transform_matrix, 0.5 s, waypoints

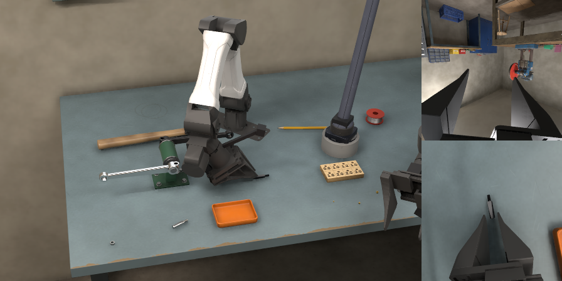R 251 -132 25, -39 37 -84, 70 71 -2, 20. L 350 297 112, 95 0 -31, 6 98 19, 75. Camera 1498 555 1128, -68 -45 -58, -55 84 0
right matrix: -0.595 0.702 -0.391 0.251 0.599 0.712 0.367 -0.132 0.536 -0.015 -0.844 0.025; gripper: 0.020
left matrix: -0.309 0.061 0.949 0.350 0.195 0.981 0.001 0.297 -0.931 0.185 -0.315 0.112; gripper: 0.075

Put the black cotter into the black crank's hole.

right matrix: -0.590 0.699 -0.404 0.250 0.598 0.715 0.362 -0.134 0.542 -0.028 -0.840 0.014
